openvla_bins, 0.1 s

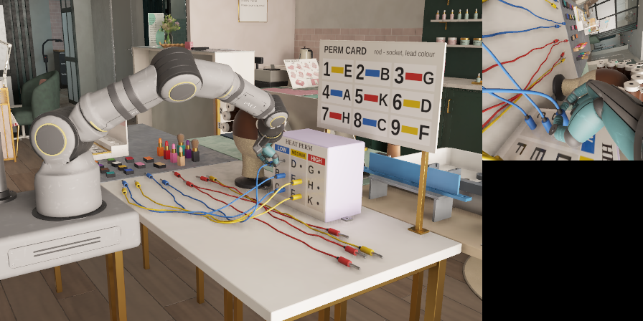R 84 14 1413, 40 79 46, -54 -21 82, 3, tips 15 27 90, 16 48 92, 6 37 55. Base. Camera 486, 0 -97 -25

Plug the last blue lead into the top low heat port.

131 128 129 128 128 128 0 128 128 128 128 128 128 128 128 127 128 128 128
